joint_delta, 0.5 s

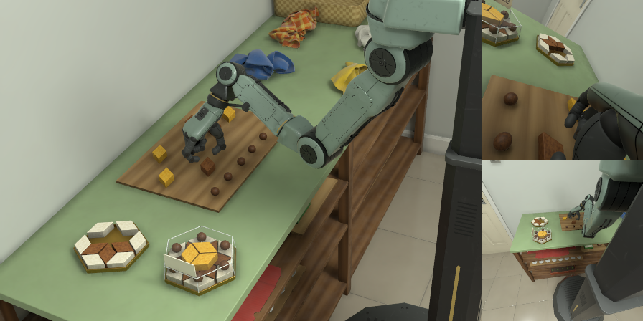R joints 19 28 88 37 -102 -63, 649 -65 839, 0 0 -100, 56 83 0, 26, tips 22 25 129, 22 87 131, 8 53 90, -13 48 80. Torso joints 582. Base. Camera -228 1336 1996, 39 -72 -58, -90 -42 -8

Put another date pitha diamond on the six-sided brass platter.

R505504496499495493499t500500500i500500500m500500500r500500499 B500500500
